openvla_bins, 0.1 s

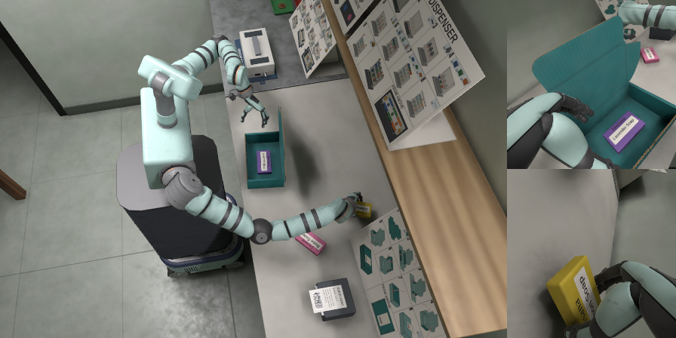R 406 154 1598, 52 52 68, 24 -85 46, 56, tips 13 6 105, 18 74 106, 3 74 105. L -2 -186 1632, -19 77 60, -97 -22 -3, 72, tips 13 3 105, 18 -82 105, 4 -81 105. Base. Camera 1526, -4 -49 -87

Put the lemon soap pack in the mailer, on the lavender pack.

122 123 120 127 127 127 125 129 136 125 128 123 127 128 125 128 128 128 128 128 128 128 228 128 128 128 128 128 128 128 128 128 128 128 128
